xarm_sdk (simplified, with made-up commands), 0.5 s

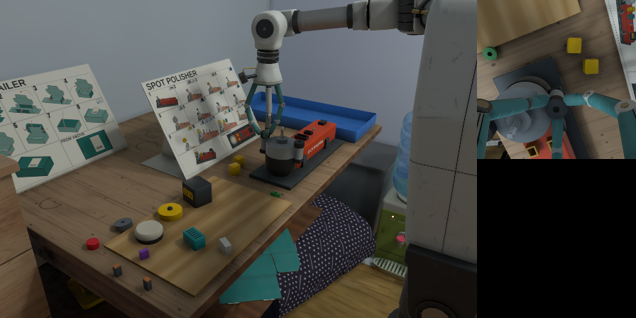R 552 -429 874, 0 0 -100, 65 -76 0, 23, tips 0 -18 199, 15 8 199, -16 10 199. Base. Camera -3 468 1297, 53 -73 -44, -81 -59 0
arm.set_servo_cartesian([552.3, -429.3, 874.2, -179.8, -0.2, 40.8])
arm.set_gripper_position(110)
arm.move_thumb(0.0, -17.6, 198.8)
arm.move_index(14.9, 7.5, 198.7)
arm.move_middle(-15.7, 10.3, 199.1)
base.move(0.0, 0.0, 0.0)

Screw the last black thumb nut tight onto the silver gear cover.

arm.set_servo_cartesian([552.2, -428.9, 874.5, -179.7, -0.1, -7.9])
arm.set_gripper_position(122)
arm.move_thumb(0.0, -19.6, 198.8)
arm.move_index(16.2, 7.7, 199.0)
arm.move_middle(-16.7, 10.3, 199.1)
base.move(0.0, 0.2, 0.0)
